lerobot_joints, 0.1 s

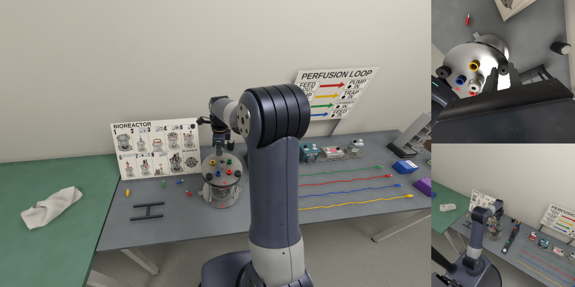R joints -8 36 77 0 67 109, 543 69 221, 0 0 -100, 98 -20 0, 24. Torso joints 533. Base. Head -7 44. Camera 23 145 763, 72 -8 -69, -11 -99 0
{"j1.pos": -7.9, "j2.pos": 35.7, "j3.pos": 76.8, "j4.pos": 0.4, "j5.pos": 67.4, "j6.pos": 109.1, "grip.pos": 22, "t1.pos": 532.7, "forward.pos": 0.0, "left.pos": 0.0, "turn_left.pos": 0.0, "pan.pos": -6.6, "tilt.pos": 43.6}

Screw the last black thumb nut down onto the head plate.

{"j1.pos": -7.8, "j2.pos": 35.8, "j3.pos": 76.6, "j4.pos": 0.3, "j5.pos": 67.4, "j6.pos": 137.0, "grip.pos": 0, "t1.pos": 532.8, "forward.pos": -0.1, "left.pos": -0.2, "turn_left.pos": 0.0, "pan.pos": -6.5, "tilt.pos": 43.6}
